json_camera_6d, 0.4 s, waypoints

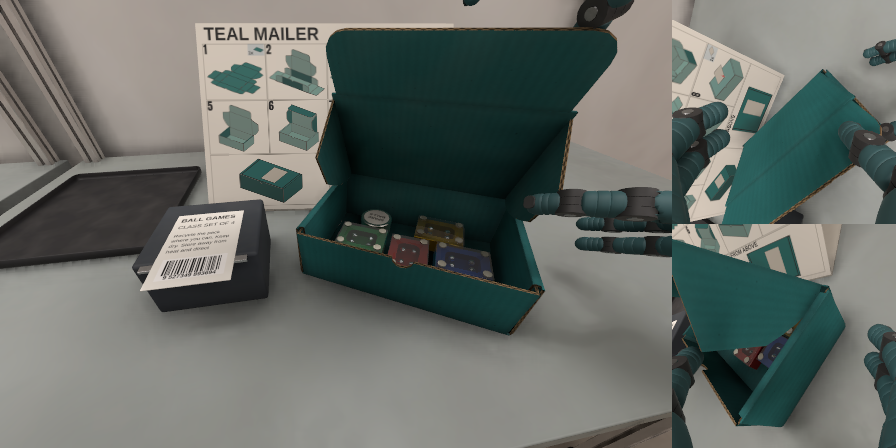R 232 -2 254, -56 -2 83, 81 20 55, 126, tips 0 -72 145, 12 71 147, -12 71 147. L 149 -171 200, 21 43 88, 38 79 -48, 84, tips 0 51 146, 12 -50 147, -12 -50 147. Base. Head 16 37. Camera 258, 0 -80 -60
{"right": {"position": [0.232, -0.002, 0.254], "rotation": [0.174, -0.980, 0.094, 0.813, 0.197, 0.548], "gripper": 0.126, "thumb": [0.000, -0.072, 0.145], "index": [0.012, 0.071, 0.147], "middle": [-0.012, 0.071, 0.147]}, "left": {"position": [0.149, -0.171, 0.200], "rotation": [0.901, -0.435, -0.001, 0.382, 0.793, -0.475], "gripper": 0.084, "thumb": [0.000, 0.051, 0.146], "index": [0.012, -0.050, 0.147], "middle": [-0.012, -0.050, 0.147]}, "base": [0.000, 0.000, 0.000], "head": [0.278, 0.642]}

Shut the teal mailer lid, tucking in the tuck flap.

{"right": {"position": [0.248, 0.001, 0.272], "rotation": [0.080, -0.997, -0.021, 0.662, 0.038, 0.749], "gripper": 0.126, "thumb": [0.000, -0.072, 0.145], "index": [0.012, 0.071, 0.147], "middle": [-0.012, 0.072, 0.147]}, "left": {"position": [0.148, -0.171, 0.200], "rotation": [0.901, -0.433, 0.000, 0.381, 0.793, -0.475], "gripper": 0.085, "thumb": [0.000, 0.052, 0.145], "index": [0.012, -0.051, 0.146], "middle": [-0.012, -0.050, 0.147]}, "base": [0.000, 0.000, 0.000], "head": [0.261, 0.650]}
